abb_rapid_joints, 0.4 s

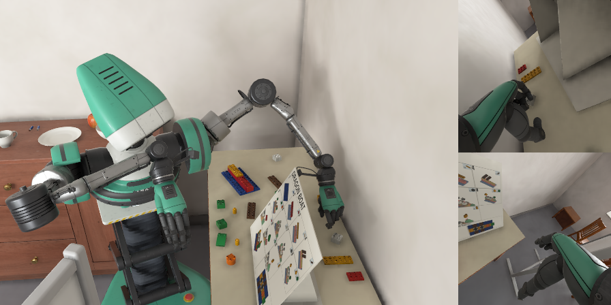R joints 123 21 -78 119 -105 103 -85, 429 41 975, 0 0 -100, 100 0 0, 96, tips 15 -12 123, 21 106 124, 4 106 125, -13 107 122, -28 104 102. L joints 20 125 -57 96 12 32 84, 387 587 761, -1 2 -100, -96 28 1, 25, tips 16 -19 107, 17 -75 108, 6 -44 74, -10 -40 66, -21 -39 60. Torso joints 128. Base. Camera 1255 -170 1700, -79 35 -50, 42 91 -2
T_ROB_R: MoveAbsJ [123.2,20.5,-78.2,118.9,-105.0,102.9,-85.4], vmax, fine, tool0;
T_ROB_R: g_MoveTo 96.0;
T_ROB_R: Set_thumb [14.9,-12.0,123.1];
T_ROB_R: Set_index [21.1,105.6,124.2];
T_ROB_R: Set_middle [3.9,106.3,125.3];
T_ROB_R: Set_ring [-12.5,106.7,121.6];
T_ROB_R: Set_little [-28.1,104.4,102.2];
T_ROB_L: MoveAbsJ [20.2,124.6,-57.0,96.4,11.7,31.6,83.8], vmax, fine, tool0;
T_ROB_L: g_MoveTo 25.1;
T_ROB_L: Set_thumb [16.1,-19.0,106.8];
T_ROB_L: Set_index [16.5,-74.6,108.0];
T_ROB_L: Set_middle [6.1,-43.6,74.1];
T_ROB_L: Set_ring [-9.8,-40.2,65.8];
T_ROB_L: Set_little [-21.0,-38.9,59.5];
Set_torso [128.4];
Set_base [0.0,0.0,0.0];

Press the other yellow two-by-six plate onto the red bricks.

T_ROB_R: MoveAbsJ [123.1,20.6,-78.3,118.9,-105.0,102.8,-85.4], vmax, fine, tool0;
T_ROB_L: MoveAbsJ [-1.9,120.3,-30.4,87.1,5.1,30.1,92.9], vmax, fine, tool0;
T_ROB_L: g_MoveTo 25.4;
T_ROB_L: Set_thumb [15.9,-18.9,106.6];
T_ROB_L: Set_index [16.2,-74.3,108.0];
T_ROB_L: Set_middle [6.1,-43.6,74.2];
T_ROB_L: Set_ring [-9.9,-40.2,65.2];
T_ROB_L: Set_little [-21.6,-39.0,59.0];
